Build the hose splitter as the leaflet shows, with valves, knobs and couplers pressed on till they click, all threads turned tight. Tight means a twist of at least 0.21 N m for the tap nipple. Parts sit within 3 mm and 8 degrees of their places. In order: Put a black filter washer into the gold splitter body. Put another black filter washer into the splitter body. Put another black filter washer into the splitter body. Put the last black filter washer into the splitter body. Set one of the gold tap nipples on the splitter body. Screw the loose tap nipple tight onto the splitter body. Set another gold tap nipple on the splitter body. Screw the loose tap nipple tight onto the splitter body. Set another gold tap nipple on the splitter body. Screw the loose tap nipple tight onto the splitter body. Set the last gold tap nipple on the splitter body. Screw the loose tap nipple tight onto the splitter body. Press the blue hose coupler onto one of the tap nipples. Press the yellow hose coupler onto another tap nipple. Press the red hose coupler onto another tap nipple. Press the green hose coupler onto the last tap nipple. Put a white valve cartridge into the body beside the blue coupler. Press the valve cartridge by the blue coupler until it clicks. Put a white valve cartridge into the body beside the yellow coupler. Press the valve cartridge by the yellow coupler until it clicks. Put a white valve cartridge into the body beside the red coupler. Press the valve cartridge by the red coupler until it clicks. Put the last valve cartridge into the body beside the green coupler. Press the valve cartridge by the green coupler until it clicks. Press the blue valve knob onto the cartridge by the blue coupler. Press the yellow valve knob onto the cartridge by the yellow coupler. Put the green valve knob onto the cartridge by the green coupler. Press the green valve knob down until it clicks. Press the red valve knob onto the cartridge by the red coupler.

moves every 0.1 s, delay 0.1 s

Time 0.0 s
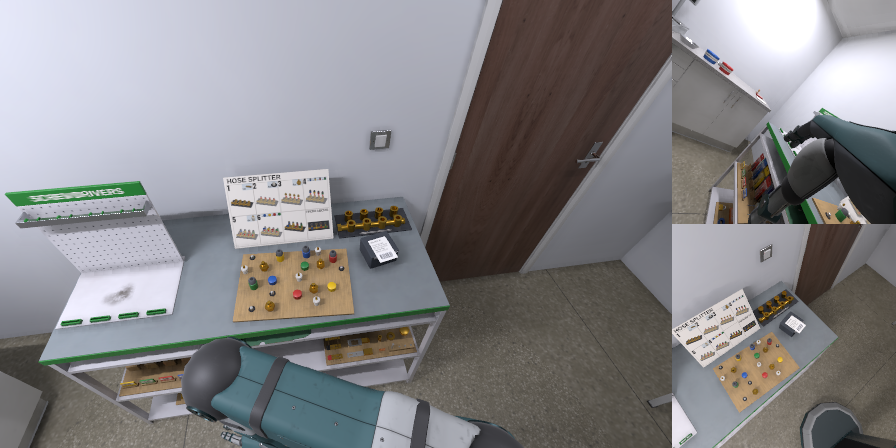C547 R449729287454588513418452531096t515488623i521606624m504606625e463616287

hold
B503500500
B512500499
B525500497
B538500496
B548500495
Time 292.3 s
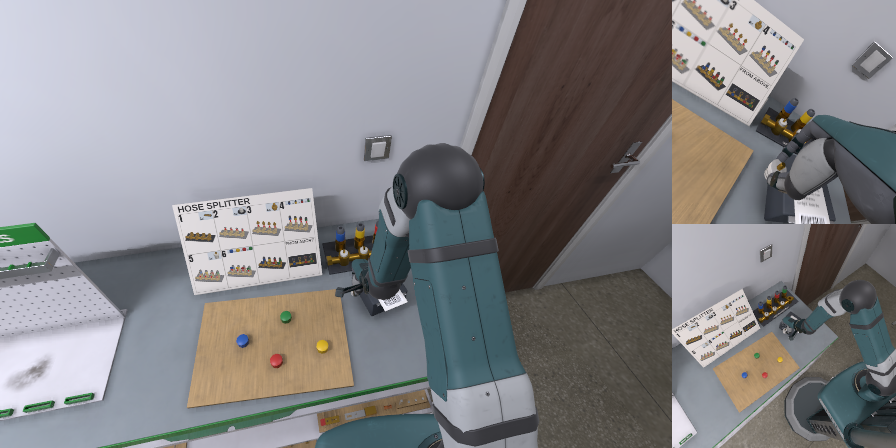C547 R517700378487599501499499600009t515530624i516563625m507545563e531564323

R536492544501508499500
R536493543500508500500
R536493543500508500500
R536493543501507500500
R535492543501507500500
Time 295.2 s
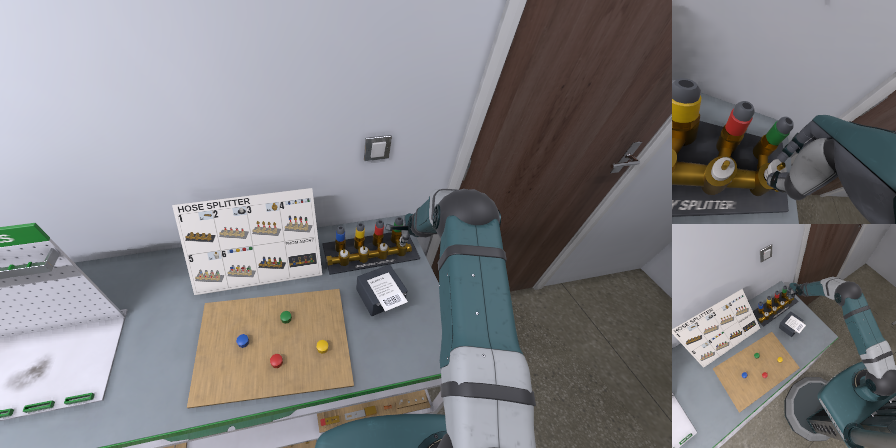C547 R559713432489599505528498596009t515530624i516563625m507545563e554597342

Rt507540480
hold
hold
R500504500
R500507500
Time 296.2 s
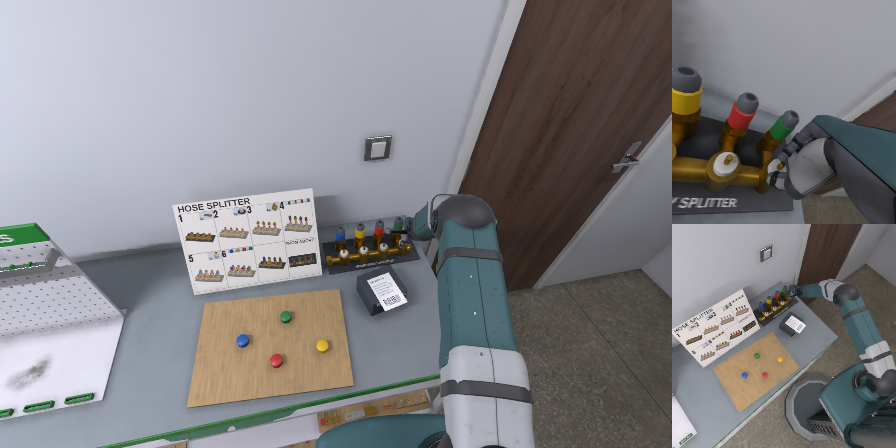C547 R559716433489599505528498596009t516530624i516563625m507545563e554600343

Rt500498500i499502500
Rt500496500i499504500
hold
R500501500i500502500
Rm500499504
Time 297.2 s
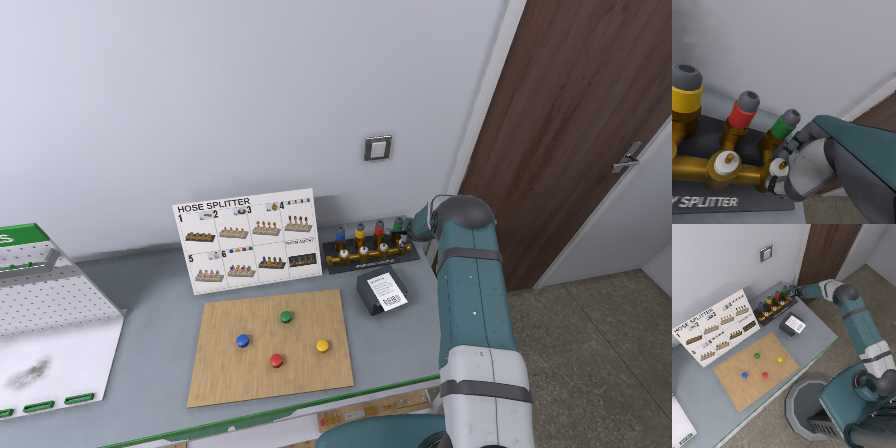C547 R559717432489599505528498596016t515525624i516568626m506544571e554600342

R501487499m500500502
hold
Rm500500502
R500500500
hold
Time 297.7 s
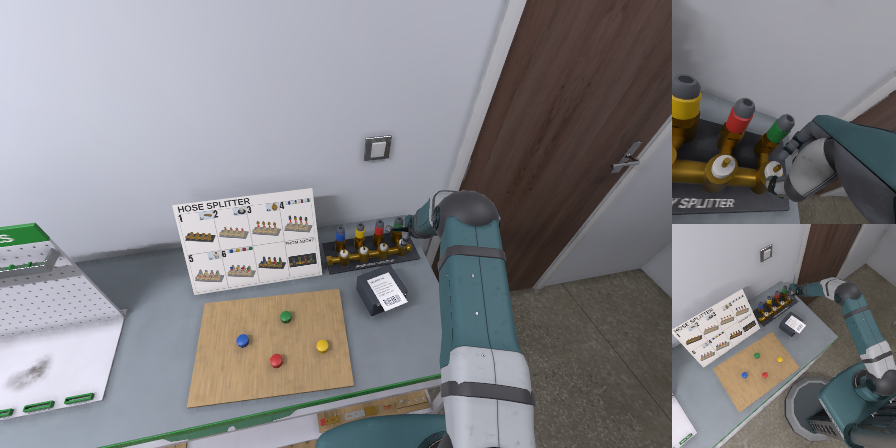C547 R560714432489599505528498596016t515525624i516568626m506543573e554597342

Rt500510500i500494500m500500501
hold
Rt500504500i500494500
Rt500501500i500496499
Rt501509497i502488496m500500499
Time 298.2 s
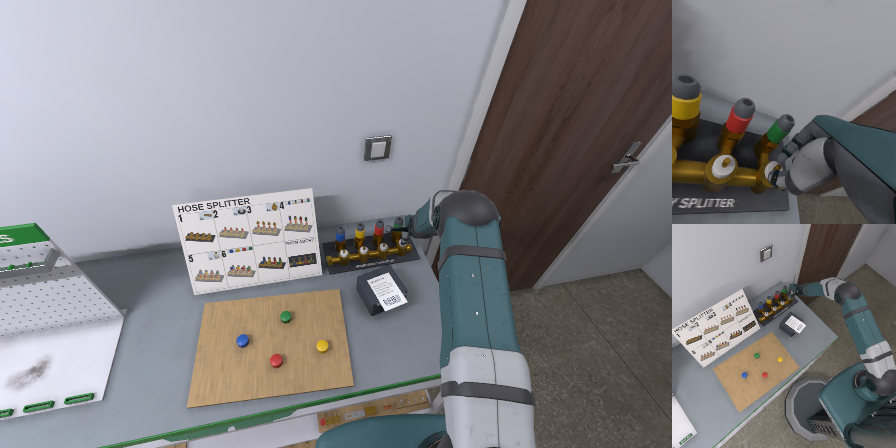C547 R560713432489599505528498596005t515533624i516562626m506543574e554597342

Rt500502500i500497500m500501500
Rt501511496i502489496m500500499
Rt502524490i504477489m500500497
Rt504531484i506470482
Rt504527487i505474486m500500497
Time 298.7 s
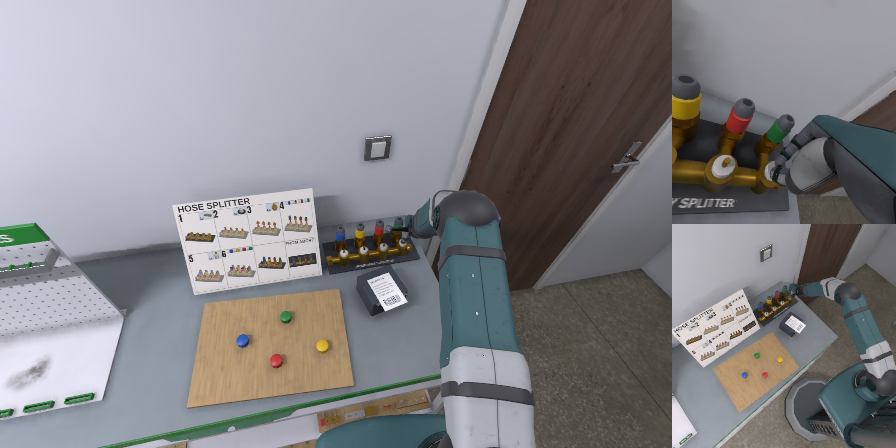C547 R560713432489599505528498596000t515538623i517554624m506544572e554597342

Rt505523490i504477489m500500497
Rt505515494i503484493m500500497
R500504500t504508498i501491497m500500497
R500510500t504502500i498498499m500500497
R500515500t504499501i495500500m500500497
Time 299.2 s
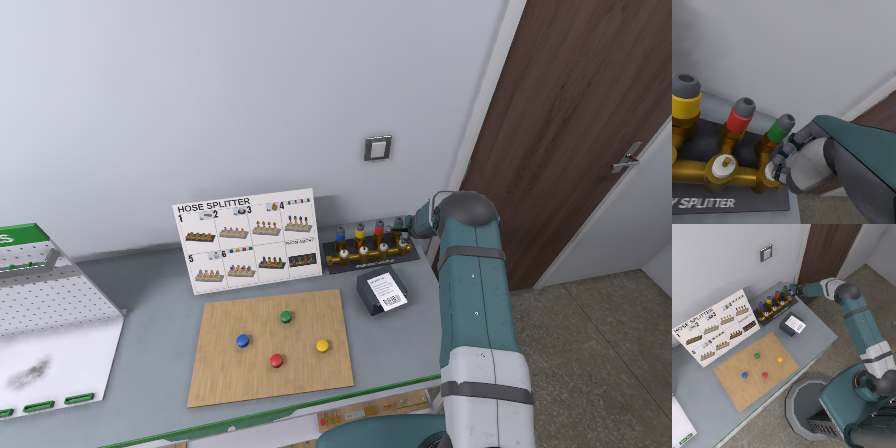C547 R560714432489599505528498596000t513539623i519554624m506544568e554598342

R500519499i498501500m500500497
R501520499t502500500m500501499
R501518498t501502499
Rt501504499i500498499
Rt502509498i501493498
Rt503517494i503486494
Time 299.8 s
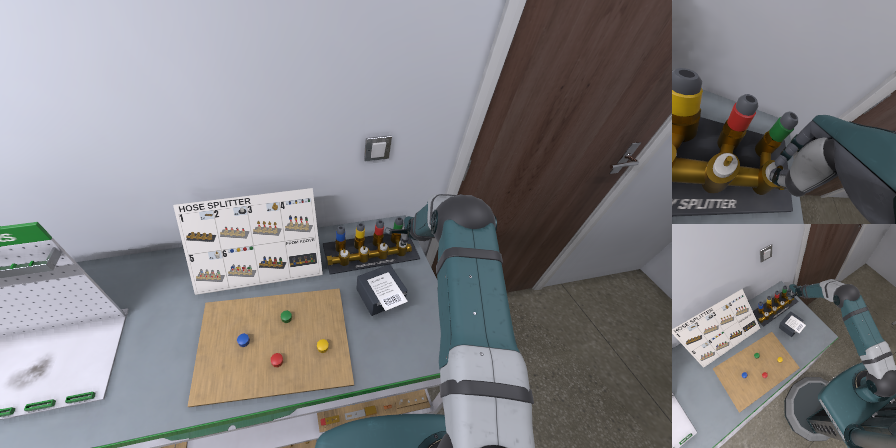C547 R560716434489599506528497596000t514536623i517554624m507545565e554600344

Rt504524490i504479490m500500499
Rt503522491i503480491
R501513499t501510497i500491496
R501507499t500498501i500501501m500500501
R502501498t501496501i500504501m500500501
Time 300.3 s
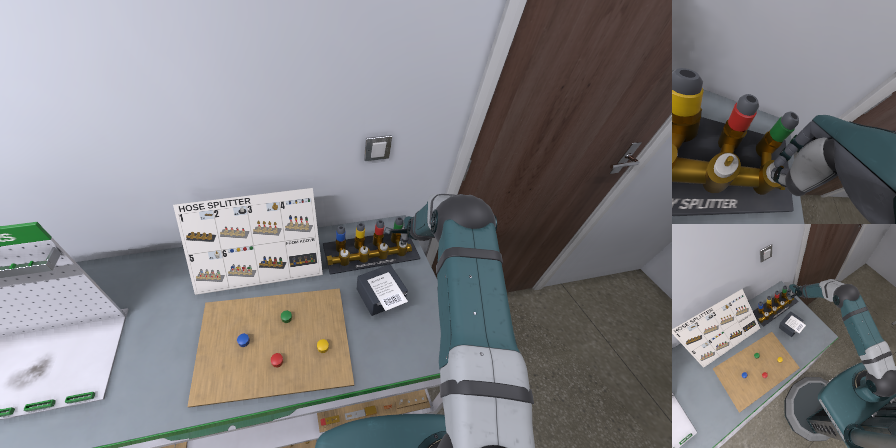C547 R560716433489599506528498596000t514538622i517553623m507545564e554600343

R502495498t501494501i500506501
R501492498t500493500i499508500m500500502
Rt500494501i498509501
Rt500496501m500498505
Rt501497501
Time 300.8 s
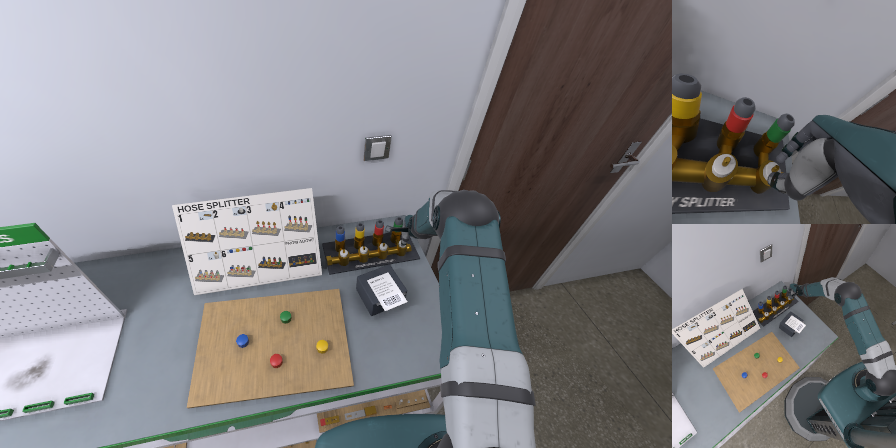C547 R560713432489599505528498596010t514530624i516563625m507545567e554597342

Rm500499504
hold
Rm500500502
R500493500t500490500i500510500m500500502
R500480500
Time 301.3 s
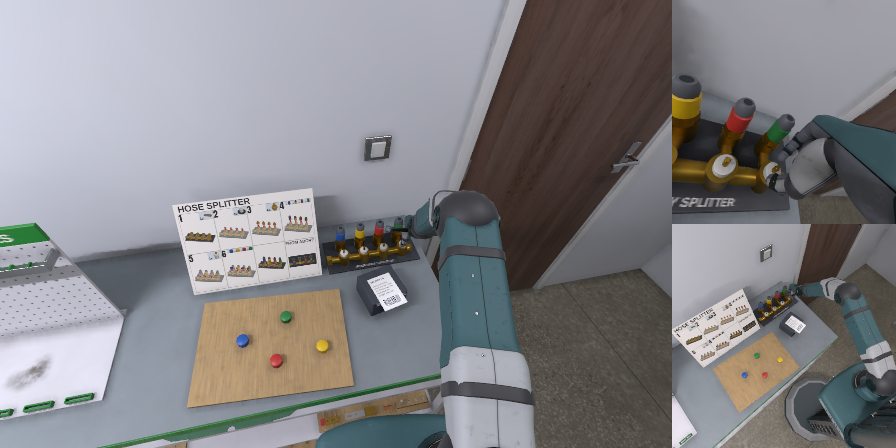C547 R560714432489599505528498596012t515527624i515566625m507543572e554597342

R492473495500499500500m500501502
R478476485500497500500
R465485477501495501500
R458495472501494501500
R455501470500493501500
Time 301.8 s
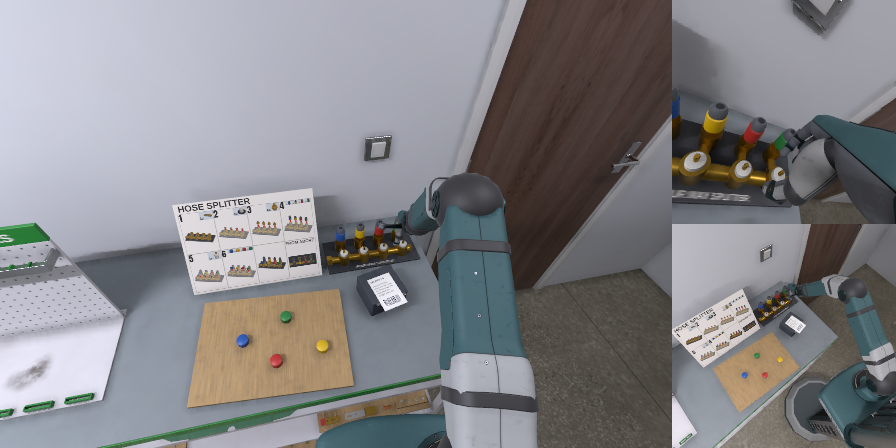C547 R550703425488599506523497597027t515518624i515576625m507544574e550585338

R454504470500493501500
R453504471501493501500
R453504470501492501500
R453503470500492501500
R453504470500491501500
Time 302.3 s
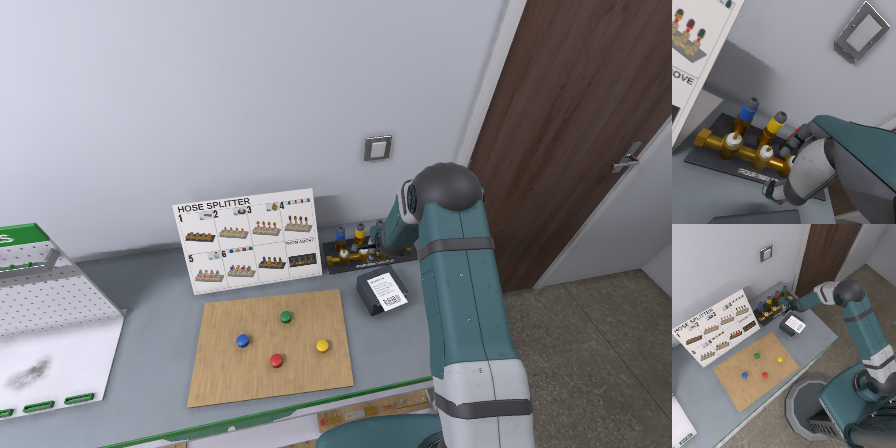C547 R526705410486599506510496599027t515518624i515576625m507544574e539578334

R453504470500491501500
R453504470500491501500
R453503470500491501500
R453503470501490501500
R452503470501490501500
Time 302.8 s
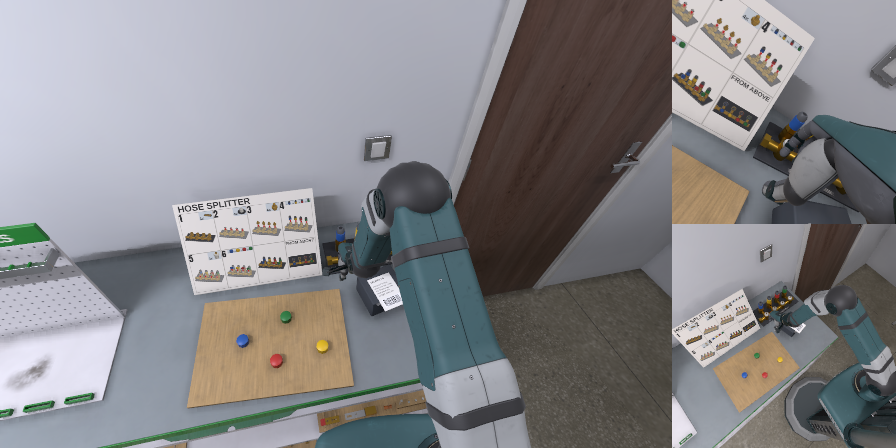C547 R503706394484599504494495600027t515518624i515576625m507544574e527576331

R452504470500490501500
R453504470500490501500
R453504470500490502500
R453504469500490502500
R452503469500489501500
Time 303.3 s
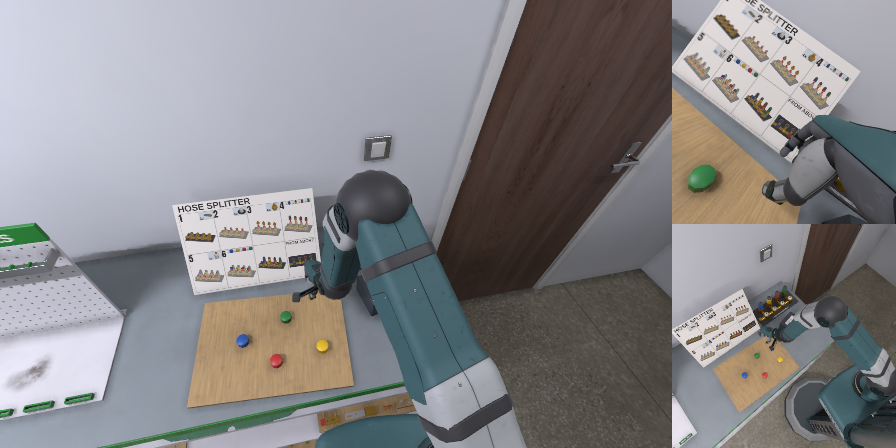C547 R479708379482598502476494597027t515518624i515576625m507544574e513576326

R453503469500489501500
R453503469500489502500
R453503469500489502500
R453503469500489502500
R453503469500489502500
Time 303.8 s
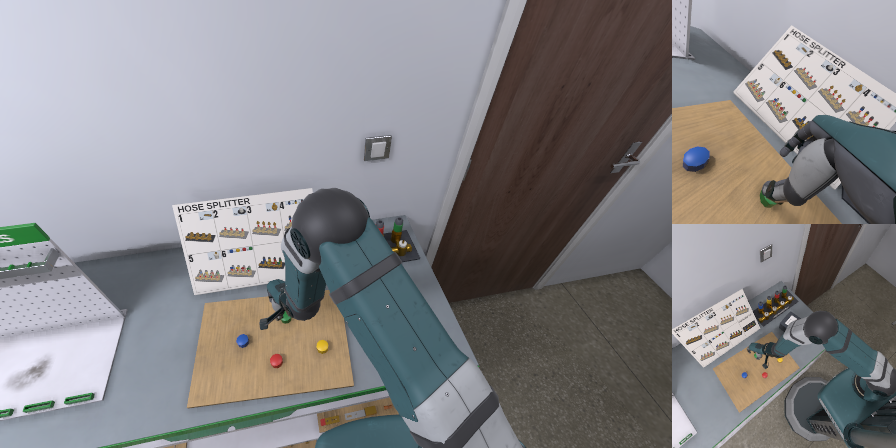C547 R456710364480598499458493590027t515518624i515576625m507544574e499577319

R454504469500490502500
R459503472500491501500
R467502477500493501500
R478501485500495501500
R490501493
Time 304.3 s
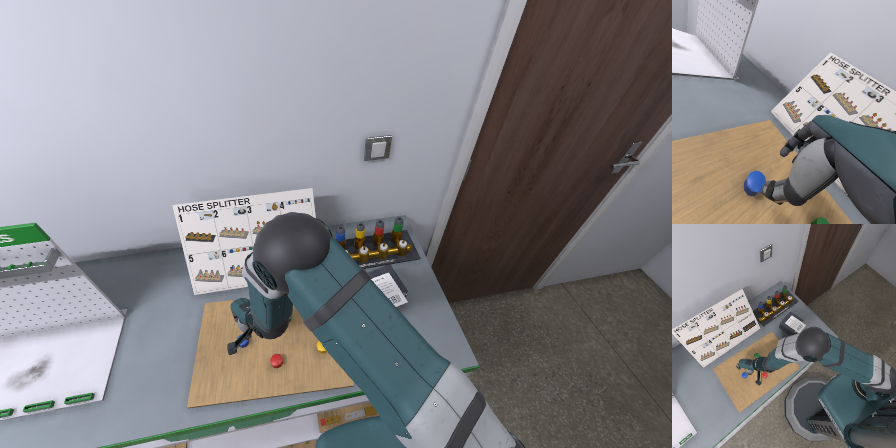C547 R436712351479598496444491583027t515518624i515576625m507544574e488580312

R497500497
hold
hold
R500500500
hold
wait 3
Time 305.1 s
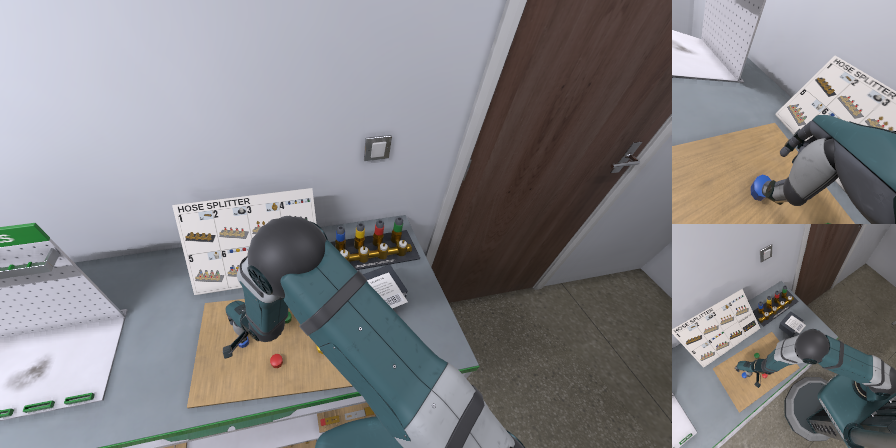C547 R434712349478598495444491582027t515518624i515576625m507544574e487581310

R501509500
R502519501
R502528501
R502531501
R502527500
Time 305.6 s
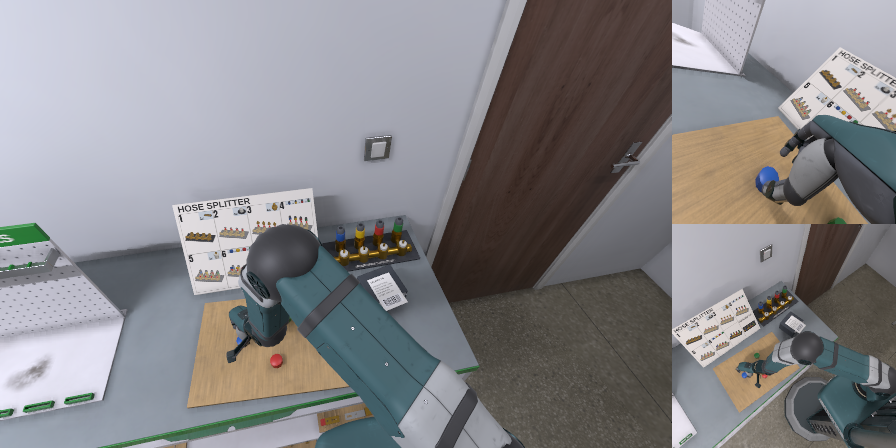C547 R435722350479598495444492582027t515518624i515576625m507544574e484589313

R501519500
R501510500
hold
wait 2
Rt500506500i500495500
hold
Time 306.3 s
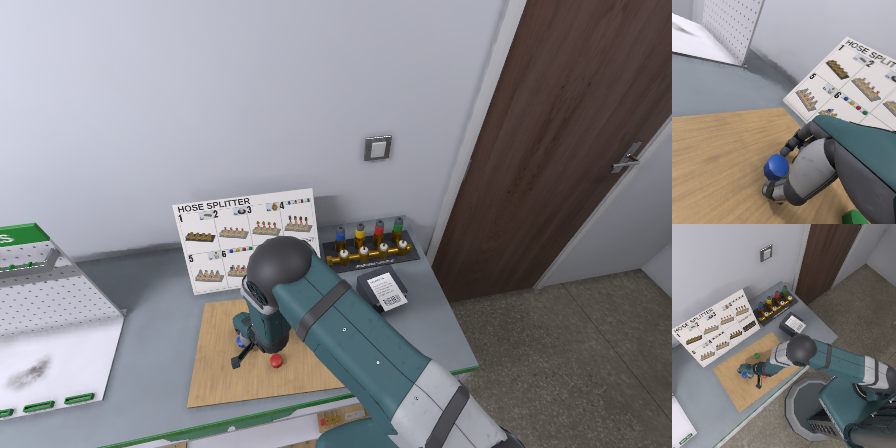C547 R435727350479598496444491582027t515518624i515576625m507544574e483594314

Ri500495500
Rt500504500i500495500
Rt500504500i500495500
Rt500500499i500499500
Rt501515496i502484495m500500498
Rt503531489i505469488m500500497
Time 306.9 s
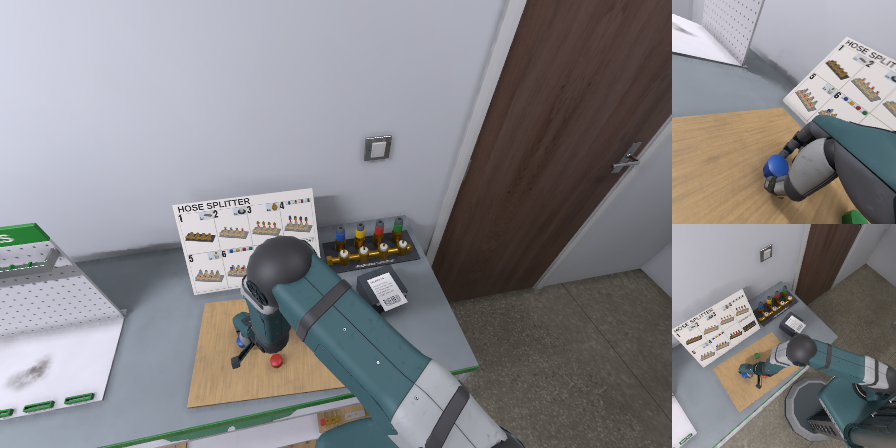C547 R435727350479598496444491582018t515524624i515570626m507544574e483594314

Rt505541482i507461480m500500497
Rm500500497
Rt510538483i494464481m500500497
Rt513538482i503463481m500500497
Ri505464482m500500497
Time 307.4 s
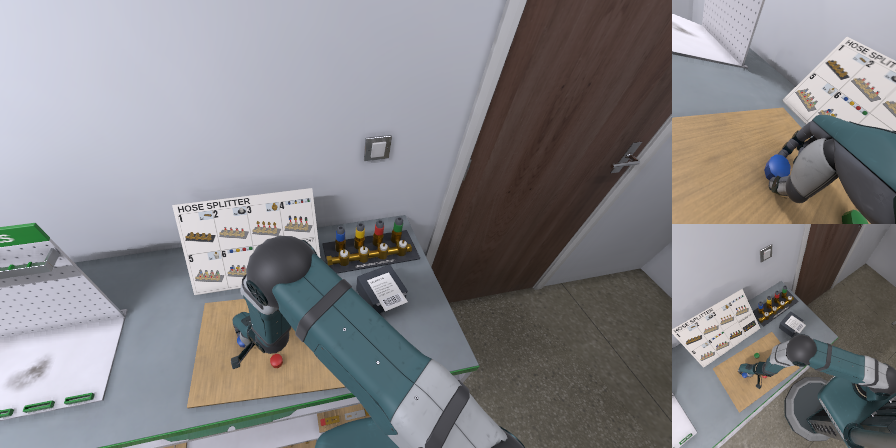C547 R435727350479598496444491582014t512527624i517566625m507544570e483594314

hold
Rm500500497
R501492501500501500500
R503479503t500536484i506466484m500500497
R513475512500504500500t498529489i504472489m500500497
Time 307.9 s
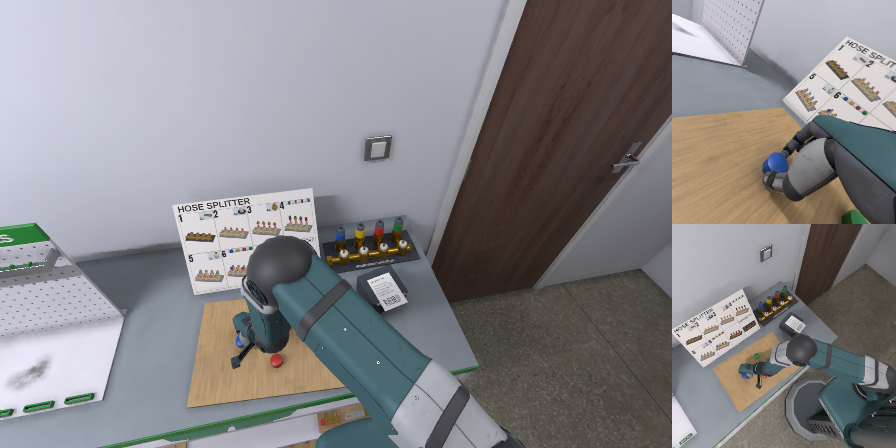C547 R435726350478598496444491582013t521527624i516566625m507544565e483593314

R527481525500508500500t497522493i504479493
R537489536500511500500t497517495i501484495m500501498
R540492540500511500500i497483494
R542493540500512500500t503520494i500481494
R543493540500512500500t503522493i503479493m500501500
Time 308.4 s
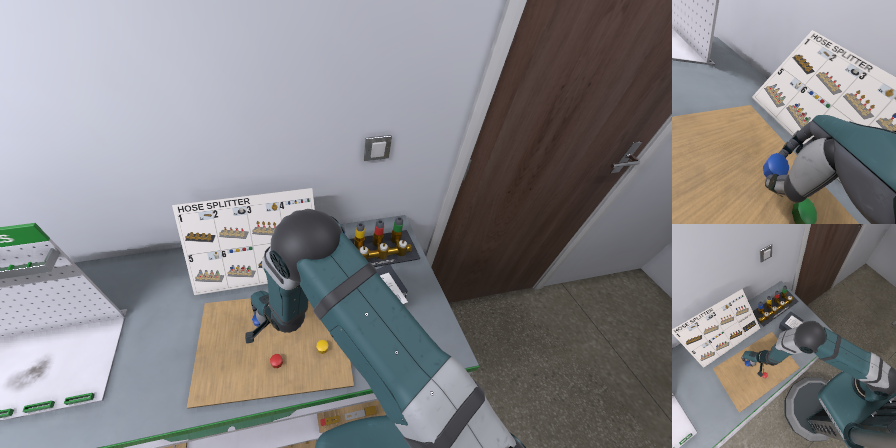C547 R448717363478597499456491589015t516526624i516568625m507545562e493585319

R543494541500511500500t503523493i504478493m500500501
R542494542500511499500t502527491i504474491
R543493542500511499500t502529490i503472489
R543493541500511500500t502531488i504469487
R543493540500511500500t502533486i506468486
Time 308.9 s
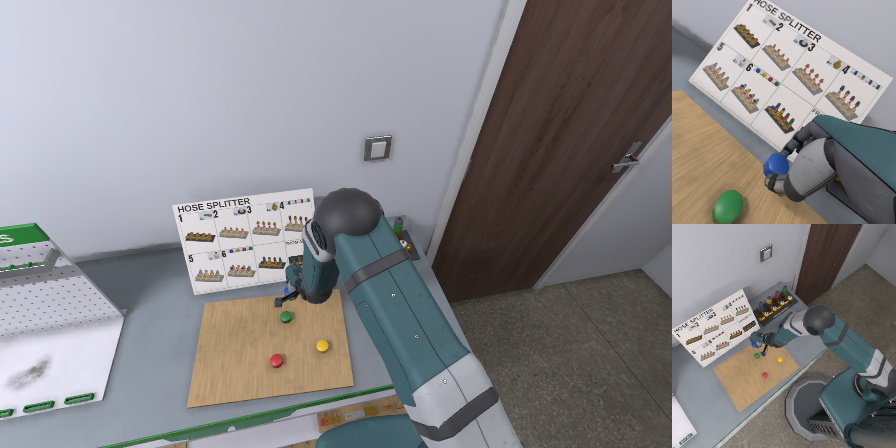C547 R469714384478598503475492596015t517527624i514567625m507545563e507583328

R543494541500510500500t503535485i507466485
R543493541501510500500t503536484i506464483
R543493540501510500500
R543493540500509500500t503537483i507463482
R543493541500509499500i506462481
